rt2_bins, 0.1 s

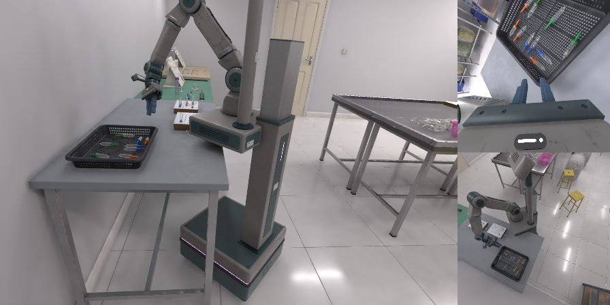R 354 280 122, -46 45 -76, 86 3 -51, 26. Base. Camera -587 969 465, 52 -74 -43, -80 -60 8

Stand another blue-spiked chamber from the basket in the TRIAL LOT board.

0 127 136 126 136 112 147 196 128 128 128
